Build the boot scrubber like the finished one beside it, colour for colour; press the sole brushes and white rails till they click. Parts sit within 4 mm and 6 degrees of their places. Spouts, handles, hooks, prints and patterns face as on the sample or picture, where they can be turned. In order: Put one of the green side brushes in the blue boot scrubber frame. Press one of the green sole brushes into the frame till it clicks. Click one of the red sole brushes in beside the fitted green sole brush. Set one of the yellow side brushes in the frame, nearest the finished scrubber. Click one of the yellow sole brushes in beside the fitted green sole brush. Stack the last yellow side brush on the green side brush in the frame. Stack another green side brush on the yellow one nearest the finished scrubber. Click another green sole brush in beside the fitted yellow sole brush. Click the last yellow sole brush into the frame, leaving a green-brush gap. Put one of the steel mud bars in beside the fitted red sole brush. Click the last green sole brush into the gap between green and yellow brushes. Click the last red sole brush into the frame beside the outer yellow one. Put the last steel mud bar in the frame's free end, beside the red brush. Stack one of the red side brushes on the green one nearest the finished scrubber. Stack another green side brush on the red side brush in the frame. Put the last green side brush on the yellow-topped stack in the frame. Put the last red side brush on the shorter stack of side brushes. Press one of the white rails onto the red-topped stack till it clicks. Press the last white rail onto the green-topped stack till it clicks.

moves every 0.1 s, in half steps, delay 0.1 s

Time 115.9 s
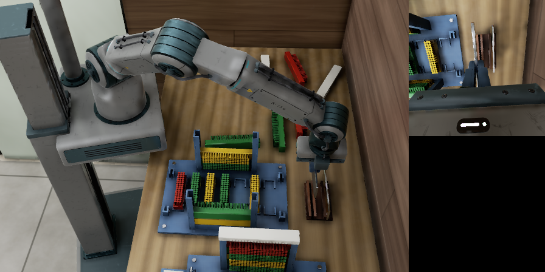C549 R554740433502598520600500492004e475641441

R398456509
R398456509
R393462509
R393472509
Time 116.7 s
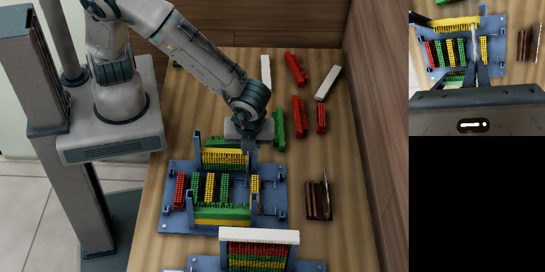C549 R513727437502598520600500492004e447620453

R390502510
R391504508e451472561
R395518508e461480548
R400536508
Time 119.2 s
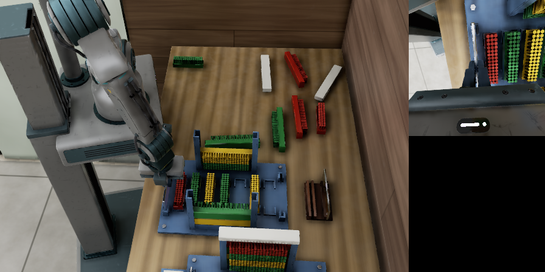C549 R462767443502598520600499492004e437627440

R500504500
hold
hold
R500514500
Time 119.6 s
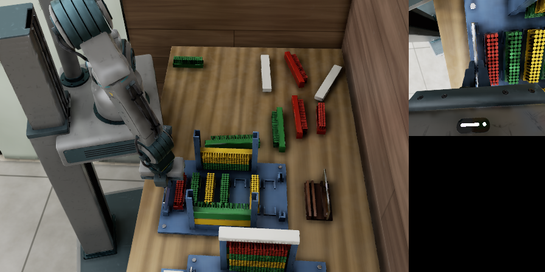C549 R462767442502598520600500492004e437627439

R500524500
R500522500
R500512500500500500510
R501506502500500500509
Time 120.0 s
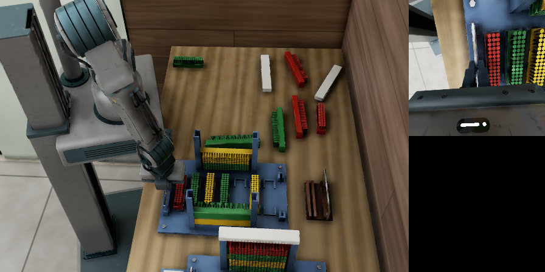C549 R462771442502598520600500492013e439630436

hold
hold
hold
hold
R500482500
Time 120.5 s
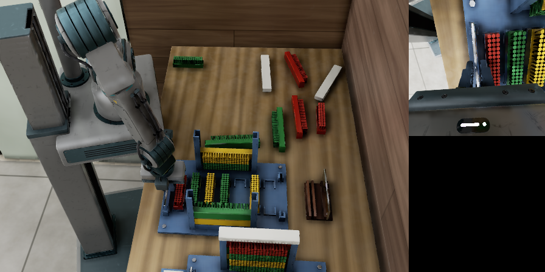C549 R462771443502598520600500492013e440630436

R503458501
R507440506
R515436511500502500500
R532434521498502501500
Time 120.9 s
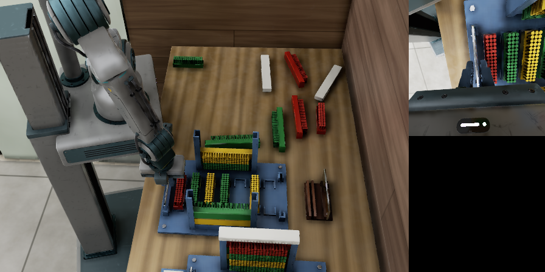C549 R463762443502598520600500491013e434622446

R548432532498504501531
R562430542497504499500
R569428548497506499500
R573428552496506500500
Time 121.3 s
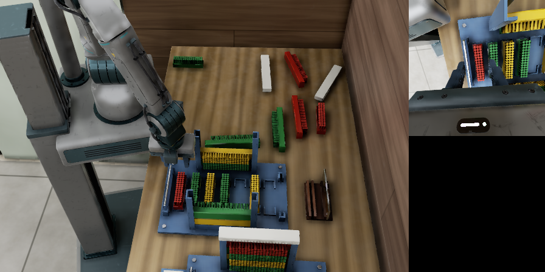C549 R474747450502598518599500489044e435613464

R575434558496508500500
R578456565496510502500
R581478573496514502500
R582500579494516502500
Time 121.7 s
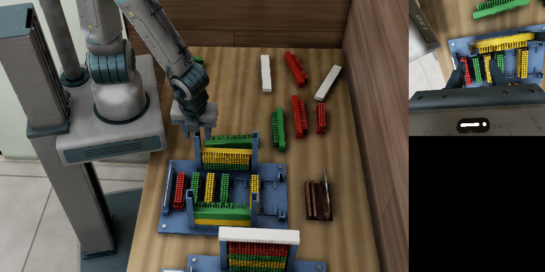C549 R489735462502599514598500482044e440609479

R578512585492518501500
R574520591492522501500
R566524594493526503500
R557526598493528503500
